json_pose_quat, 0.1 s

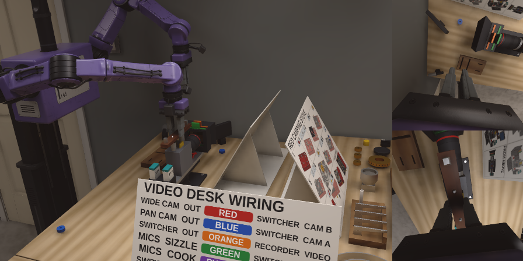R 591 -45 221, 0 0 -100, 100 0 0, 27. L 500 250 322, 0 0 -100, 1 -100 0, 15. Base. Camera 1199 -1226 755, -38 85 -37, 92 38 -8
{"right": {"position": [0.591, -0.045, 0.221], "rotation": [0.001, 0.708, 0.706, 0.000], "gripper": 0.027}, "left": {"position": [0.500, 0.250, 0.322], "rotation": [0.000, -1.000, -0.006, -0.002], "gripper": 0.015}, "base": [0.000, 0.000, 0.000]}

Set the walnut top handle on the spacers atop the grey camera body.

{"right": {"position": [0.592, -0.045, 0.211], "rotation": [0.001, 0.708, 0.706, 0.001], "gripper": 0.017}}
